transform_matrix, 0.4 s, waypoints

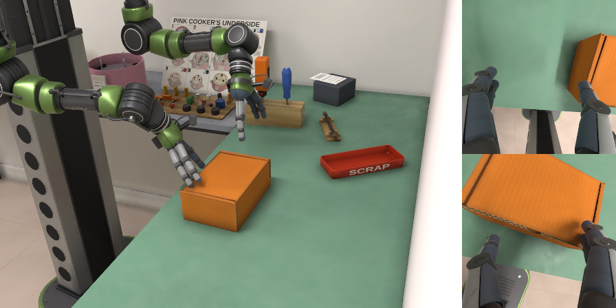R 454 -47 82, 58 7 -81, 46 -85 26, 126, tips 0 -75 146, 12 74 147, -12 74 147. L 489 179 124, 20 3 -98, 14 -99 -1, 126, tips 0 74 146, 12 -74 146, -12 -74 147. Base. Camera 1091 -875 696, -47 74 -48, 86 51 -5
right matrix: 0.673 0.458 0.581 0.454 0.520 -0.851 0.068 -0.047 0.526 0.256 -0.811 0.082; gripper: 0.126; thumb: 0.000 -0.075 0.146; index: 0.012 0.074 0.147; middle: -0.012 0.074 0.147
left matrix: 0.969 0.141 0.201 0.489 0.137 -0.990 0.034 0.179 0.203 -0.005 -0.979 0.124; gripper: 0.126; thumb: 0.000 0.074 0.146; index: 0.012 -0.074 0.146; middle: -0.012 -0.074 0.147
base: 0.000 0.000 0.000

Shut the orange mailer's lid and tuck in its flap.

right matrix: 0.676 0.459 0.577 0.449 0.511 -0.855 0.082 -0.049 0.531 0.240 -0.813 0.101; middle: -0.012 0.072 0.147
left matrix: 0.969 0.140 0.203 0.490 0.136 -0.990 0.033 0.178 0.206 -0.004 -0.979 0.123; thumb: 0.000 0.075 0.146
